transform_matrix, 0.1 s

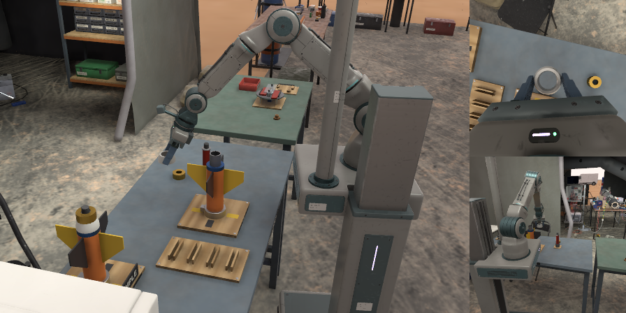R 98 647 950, -5 44 -90, 99 13 1, 57. Base. Camera -1269 368 1685, 88 3 -47, 5 -100 3
matrix: -0.119 0.992 -0.051 0.098 0.888 0.129 0.442 0.647 0.445 0.008 -0.896 0.950; gripper: 0.057
base: 0.000 0.000 0.000

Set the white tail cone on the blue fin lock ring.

matrix: -0.100 0.994 -0.049 0.083 0.892 0.111 0.438 0.606 0.441 0.000 -0.897 0.994; gripper: 0.047
